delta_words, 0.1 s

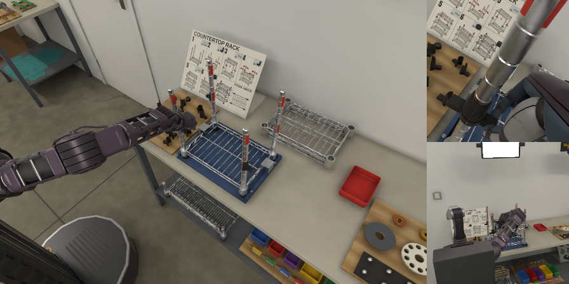R -154 739 691, -16 97 17, 66 -2 75, 3, tips 13 29 105, 14 52 105, 6 37 56, -8 35 50, -18 34 45. Base. Camera 934, -5 76 64, 100 6 0

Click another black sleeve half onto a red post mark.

R right 1 down 1 near 2 tipaway 0 close 3t498505499i500496499m500500500r500500500l501500500 B500500500
